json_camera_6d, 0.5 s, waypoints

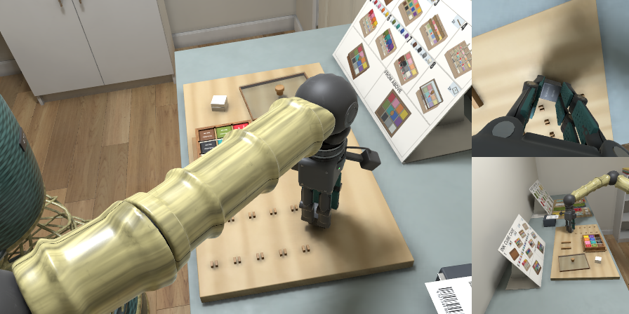R 149 88 784, 10 70 71, -45 67 -59, 32. Camera 691, -10 -70 -71
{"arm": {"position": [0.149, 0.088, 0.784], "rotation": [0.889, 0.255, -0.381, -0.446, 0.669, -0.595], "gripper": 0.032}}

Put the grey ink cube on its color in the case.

{"arm": {"position": [0.145, 0.068, 0.764], "rotation": [0.886, 0.264, -0.381, -0.453, 0.665, -0.594], "gripper": 0.000}}
